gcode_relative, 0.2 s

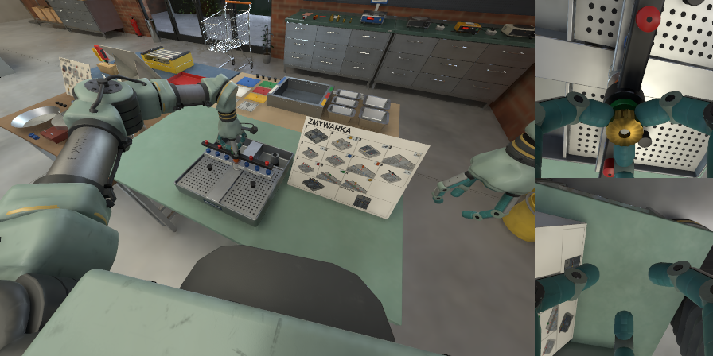R 411 -383 286, 0 0 -100, -87 50 0, 48, tips 0 -32 147, 28 16 147, -28 16 147. L 604 251 162, 0 0 -100, -89 -45 0, 20, tips 0 19 132, 15 -9 131, -16 -9 131. Base. Camera 102 14 653, 62 13 -78, 20 -98 0

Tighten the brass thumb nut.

T1 G91 G1 X0.0 Y0.0 Z0.0 A0.0 B0.0 C0.0 S48.4
T2 G91 G1 X0.0 Y0.0 Z0.0 A0.1 B0.1 C-8.2 S6.5
T2 M100 (thumb) 0.0 8.1 5.7
T2 M100 (index) 10.0 -7.7 8.0
T2 M100 (middle) -10.3 -6.3 7.9
